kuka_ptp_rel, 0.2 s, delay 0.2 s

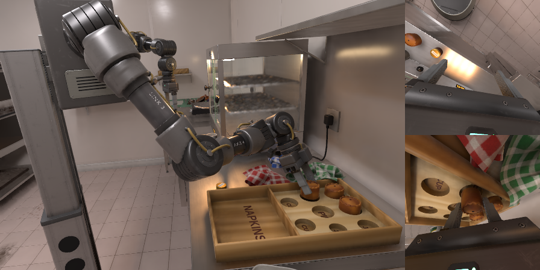R joints 25 24 -24 81 22 -91 59, 588 -437 60, 22 -45 -87, 90 43 0, 47. L joints 97 51 -105 126 -79 -2 164, 417 325 224, 0 0 -100, 0 100 0, 110. Torso joints 945. Base. Camera 32 -913 456, 39 87 -30, 90 -43 -7

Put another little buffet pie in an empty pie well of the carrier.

R: PTP_REL {A1 -0.25, A2 -0.27, A3 0.15, A4 -0.72, A5 -0.01, A6 0.89, A7 0.02}
R: GRIP(46.3)
